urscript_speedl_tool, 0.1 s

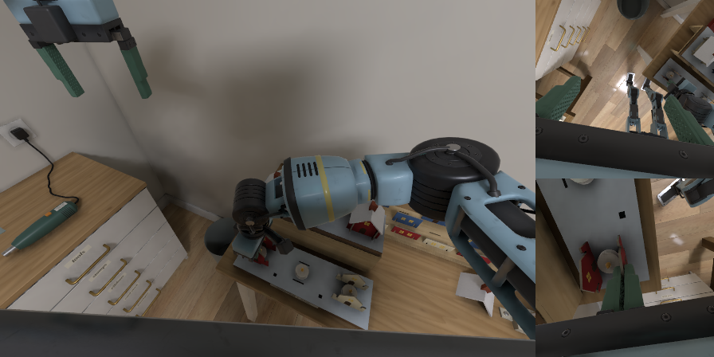R -32 532 245, -1 100 -1, -42 -1 -91, 2. L -266 154 355, 0 100 1, 100 0 -5, 110. Base. Camera 1415, 0 72 69, 100 0 0

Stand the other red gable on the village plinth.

speedl(in_tool([-0.006, 0.002, 0.017, 0.00, 0.00, 0.00]), a=5) # right
rq_move(254) # right
speedl(in_tool([0.000, 0.000, 0.000, 0.00, 0.00, 0.00]), a=5) # left
rq_move(0) # left
set_base([0.000, 0.000, 0.00])
